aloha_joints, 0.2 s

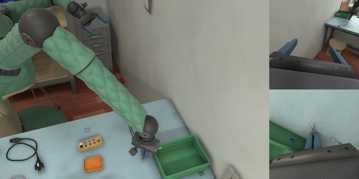R joints -25 138 -39 95 -19 39 102, 523 -856 12, 0 0 -100, -62 79 0, 5. L joints 75 47 -71 136 -132 45 28, 624 -33 195, 50 -78 -37, -86 -44 -25, 110. Torso joints 464. Camera 251 -1296 936, 31 63 -71, 90 -44 1
[1.314, 0.826, -1.237, 2.381, -2.311, 0.790, 0.486, 1.00, -0.437, 2.400, -0.685, 1.658, -0.328, 0.685, 1.787, 0.05, 0.464]

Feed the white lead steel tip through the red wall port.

[1.314, 0.826, -1.237, 2.381, -2.310, 0.790, 0.486, 1.00, -0.439, 2.399, -0.684, 1.658, -0.329, 0.685, 1.787, 0.00, 0.463]
